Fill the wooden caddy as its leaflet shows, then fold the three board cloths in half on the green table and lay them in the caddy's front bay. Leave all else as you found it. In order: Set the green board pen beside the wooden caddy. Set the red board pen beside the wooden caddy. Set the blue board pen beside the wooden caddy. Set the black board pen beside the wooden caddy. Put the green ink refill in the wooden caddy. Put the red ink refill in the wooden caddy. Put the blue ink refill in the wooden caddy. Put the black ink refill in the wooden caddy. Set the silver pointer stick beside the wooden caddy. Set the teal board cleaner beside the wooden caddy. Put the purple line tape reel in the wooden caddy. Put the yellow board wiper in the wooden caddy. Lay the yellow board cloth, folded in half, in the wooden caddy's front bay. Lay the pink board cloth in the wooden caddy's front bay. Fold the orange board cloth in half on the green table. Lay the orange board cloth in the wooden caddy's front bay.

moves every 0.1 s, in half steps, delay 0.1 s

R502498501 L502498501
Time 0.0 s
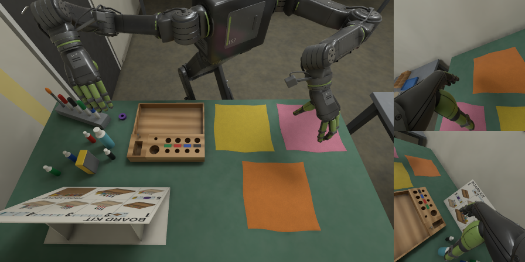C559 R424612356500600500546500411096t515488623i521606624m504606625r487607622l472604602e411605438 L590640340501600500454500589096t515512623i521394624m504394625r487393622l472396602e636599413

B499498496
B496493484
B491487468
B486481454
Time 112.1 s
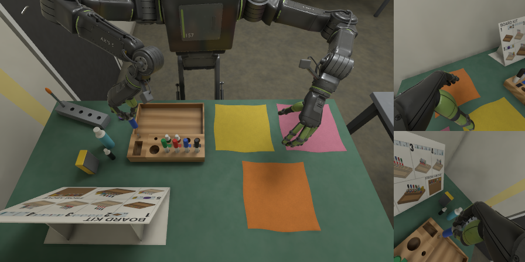C559 R441631348495600500402495480005t515535624i524553625m506557626r490543556l478542551e408566395 L569640339454589504509500600096t515512623i521394624m504394625r487393622l472396602e629608428

R593498498500508500500e597480469
R594498497500508500500e600484474
R594498494500510500500e596498476
R591504494498512499500e589514476
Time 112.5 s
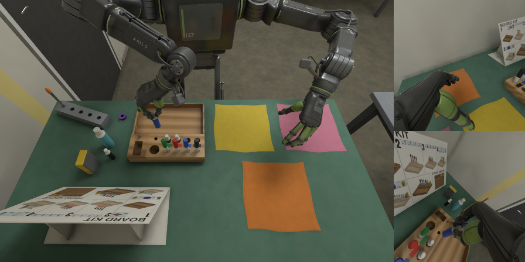C559 R465631348494600501401495488005t515535624i524553625m506557626r490543556l478542551e435561387 L569640339454589504509500600096t515512623i521394624m504394625r487393622l472396602e629608428

R585514495498512499500e585524478
R571526497500510500500
R553542499
R533556499
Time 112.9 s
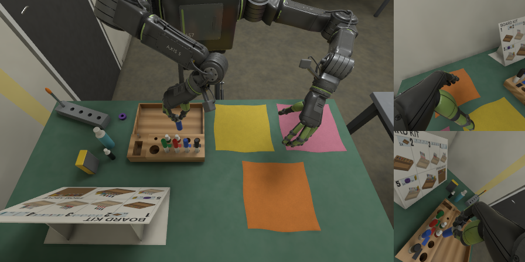C559 R482635347494600502400494496005t515535624i524553625m506557626r490543556l478542551e448566384 L569640339454589504509500600096t515512623i521394624m504394625r487393622l472396602e629608428

R514564501t499510497i499498499
R503562502t499508498i499499499m499492496
R499556502
R498542503
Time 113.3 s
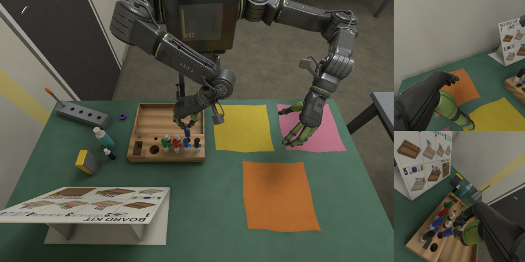C559 R487649346494600502400494497005t515535624i524553625m506557626r490543556l478542551e454574381 L569640339454589504509500600096t515512623i521394624m504394625r487393622l472396602e629608428

R499526502m500493497
R498514503
hold
R496498502
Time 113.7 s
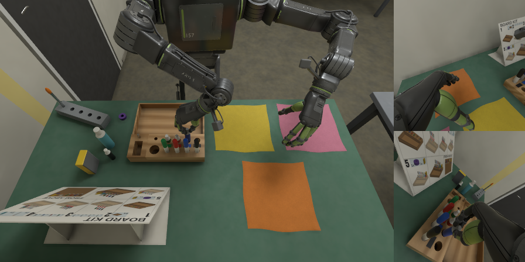C559 R487656346494600502400495496005t515534625i524553625m506557626r490543556l478542551e455578379 L569640339454589504509500600096t515512623i521394624m504394625r487393622l472396602e629608428

hold
hold
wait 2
R494498501
hold
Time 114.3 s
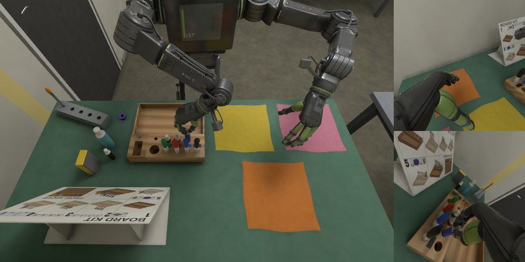C559 R487656346495600502400495496005t515534625i524553625m506557626r490543556l478542551e454578379 L569640339454589504509500600096t515512623i521394624m504394625r487393622l472396602e629608428

hold
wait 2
R497500500503500500500
hold
R497502500503500500500
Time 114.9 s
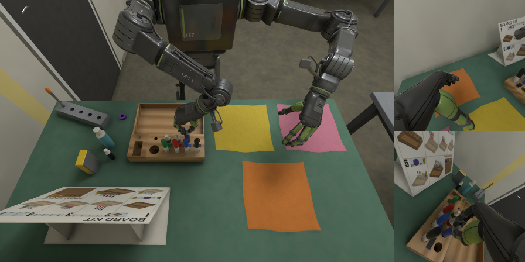C559 R486656346495600503400495496005t515534625i524553625m506557626r490543556l478542551e454579379 L569640339454589504509500600096t515512623i521394624m504394625r487393622l472396602e629608428

hold
R499504502
R499508502
R498512503
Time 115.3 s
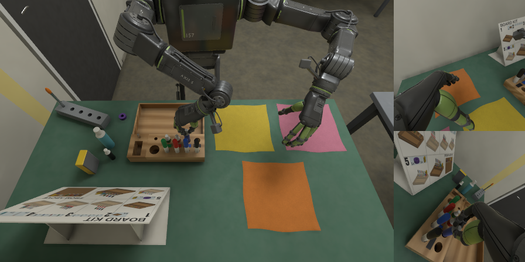C559 R486657346495600504400495496005t515534625i524553625m506557626r490543556l478542551e454580379 L569640339454589504509500600096t515512623i521394624m504394625r487393622l472396602e629608428

R496516502
R497520500
R499520502t498509497m500492496
R499520502
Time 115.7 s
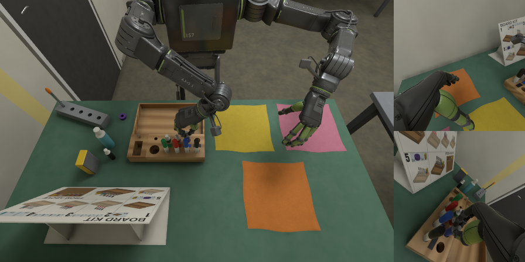C559 R486662346495600504400495496005t515534625i524553625m506557626r490543556l478542551e455583378 L569640339454589504509500600096t515512623i521394624m504394625r487393622l472396602e629608428

R499518502
R498514503
R498508503
R499504502e497514498
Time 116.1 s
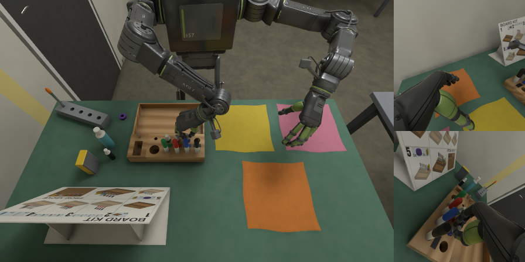C559 R486665346495600504400495496006t514534624i524553625m507557626r490543556l478542551e455585378 L569640339454589504509500600096t515512623i521394624m504394625r487393622l472396602e629608428

hold
hold
hold
Rt500505499i500499500m499496498
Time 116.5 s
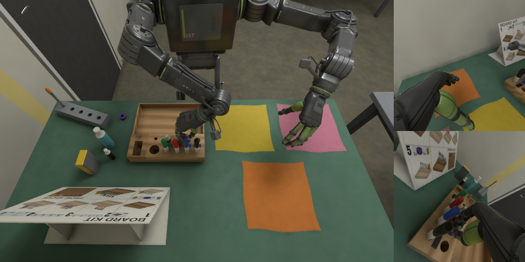C559 R486666346495600504400495496006t514534624i524553625m507557626r490543556l478542551e455587377 L569640339454589504509500600096t515512623i521394624m504394625r487393622l472396602e629608428

Rt501500500i500499500m500499500
Rt500498500i500502500m500502500
Rt500496500i500505500m500504500
Rt500495499i501511500m500508499r500499502l500499501
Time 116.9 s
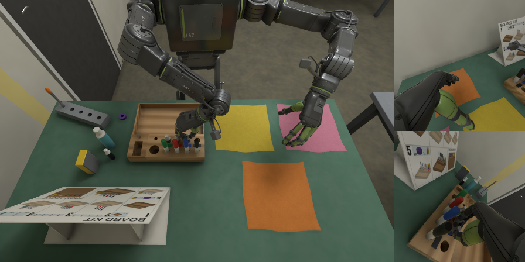C559 R486666346495600504400495496010t514532625i524555625m507559626r490543556l478542551e455587377 L569640339454589504509500600096t515512623i521394624m504394625r487393622l472396602e629608428

Rt500496500i500509500m500506499r500497503l500498504
Rt501500500i500505500m500503499r500498506l500499503
Rr500499504l501499505
Rm500499500
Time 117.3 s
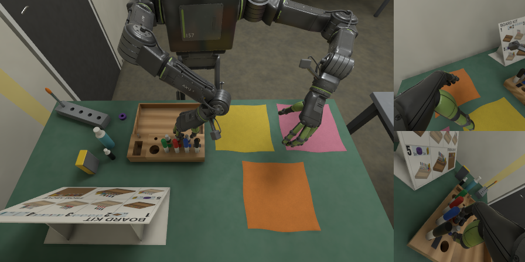C559 R486666346495600504400495496020t515529624i524563625m507564625r490540561l478540554e455587377 L569640339454589504509500600096t515512623i521394624m504394625r487393622l472396602e629608428

Rt500501500r500500502l501499504
Rr500500502
Rr500500502
Rr500500502l500500501
R498494503r500500502
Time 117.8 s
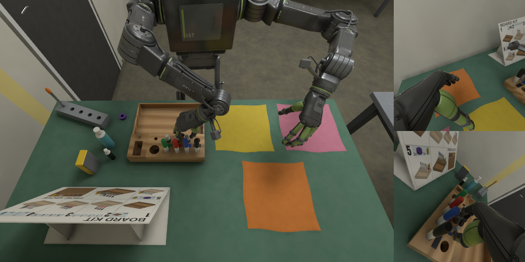C559 R486666346495600504400495496018t515530624i524563625m507564625r490540564l479539559e455587377 L569640339454589504509500600096t515512623i521394624m504394625r487393622l472396602e629608428

R498488503
R499476502
R499462502
R499448502
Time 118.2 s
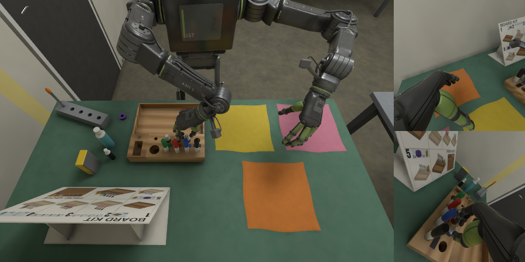C559 R486661346495600504400495496018t515530624i524563625m507564625r490540566l478539560e454584378 L569640339454589504509500600096t515512623i521394624m504394625r487393622l472396602e629608428

R498438503
R496434502
R493434500
R483442500
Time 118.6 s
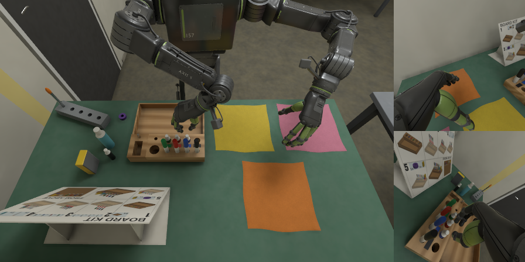C559 R486649346495600504400495496018t515530624i524563625m507564625r490540566l478539560e452578379 L569640339454589504509500600096t515512623i521394624m504394625r487393622l472396602e629608428

R467454498501496498500e473468510
R455470497500488500500
R449484495500476500500
R440496494500468500500
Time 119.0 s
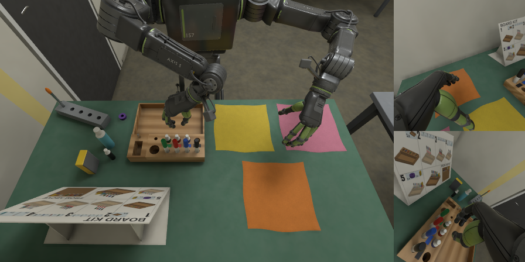C559 R478641345495600503401495487018t515530624i524563625m507564625r490540566l478539560e443570382 L569640339454589504509500600096t515512623i521394624m504394625r487393622l472396602e629608428

R427498491500468500500
R417500492498468499500
R414500492498466499500e417486529
R414500492500466500500
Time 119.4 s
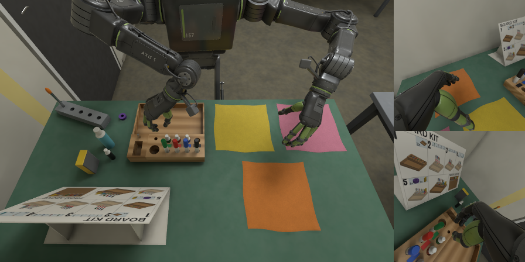C559 R461641342495600501408495462018t515530624i524563625m507564625r490540566l478539560e425567387 L569640339454589504509500600096t515512623i521394624m504394625r487393622l472396602e629608428

R414498492500468500500
R415498490498468499500
R415500490498466499500
R415500490500466500500e409530550
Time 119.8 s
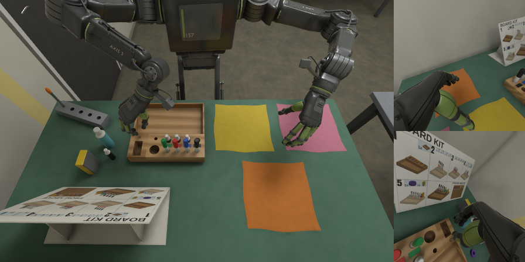C559 R444641339495600500418496442018t515530624i524563625m507564625r490540566l478539560e410568393 L569640339454589504509500600096t515512623i521394624m504394625r487393622l472396602e629608428

R415500490500466500500e408546555
R414500492498468499500e414550561
R414500492498468499500
R429500493498466499500
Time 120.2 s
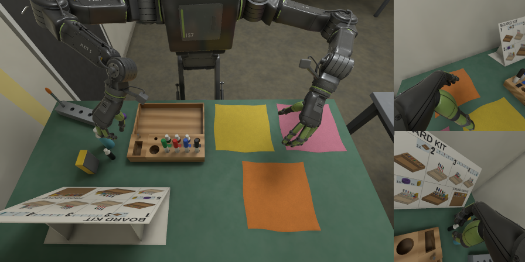C559 R426641337495600498435496424018t515530624i524563625m507564625r490540566l478539560e390576405 L569639339454589504509500600096t515512623i521394624m504394625r487393622l472396602e629608428

R449500495497466500500e455538551
R461502496499472502500e466536540
R462508497500480500500
R464518496498488499500
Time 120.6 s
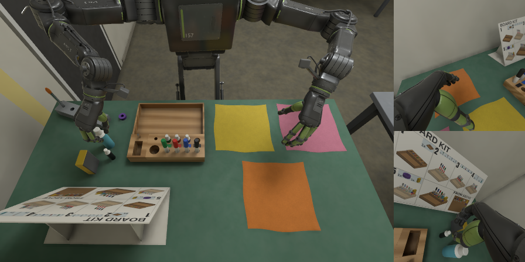C559 R414642335496600497455495411018t515530624i524563625m507564625r490540566l478539560e379584417 L569639339454589504509500600096t515512623i521394624m504394625r487393622l472396602e629608428

R465532497
R471542499500500500500
R483548500
R492550501
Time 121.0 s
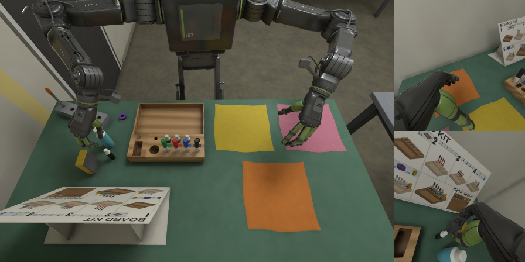C559 R407650334496600496458495409018t515530624i524563625m507564625r490540566l478539560e376589421 L569639339454589504509500600096t515512623i521394624m504394625r487393622l472396602e629608428

R496544502
R499534502
R502522501
R500510503e501514496
